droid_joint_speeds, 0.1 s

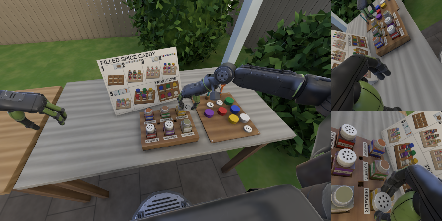R joints 88 60 -97 105 100 -46 -21, 476 -192 120, -1 1 -100, 50 87 1, 34, tips 15 20 124, 23 69 125, 6 69 125, -10 41 61, -21 40 55. L joints 75 76 -64 98 119 -82 -58, 412 332 212, -1 0 -100, -17 99 0, 61, tips 15 -9 125, 24 -85 126, 6 -85 125, -10 -40 66, -21 -39 60. Torso joints 455. Base. Head -11 50. Camera 98 -14 571, 63 -12 -77, -19 -98 0

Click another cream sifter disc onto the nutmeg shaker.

[0.04, -0.62, 0.05, -0.22, -0.28, -0.01, 0.56, 0.80, 0.000, 0.000, 0.000, 0.000, 0.000, 0.000, 0.000, 0.000, 0.000, 0.000, 0.000, 0.000, 0.000, 0.000, 0.000, 0.00, 0.00, 0.00, 0.01, 0.00, 0.00, 0.00, 0.36, 0.000, 0.000, 0.000, 0.000, 0.000, 0.000, 0.000, 0.000, 0.000, 0.000, 0.000, 0.000, 0.000, 0.000, 0.000, 0.000, 0.000, 0.000, 0.00, 0.00, 0.00]
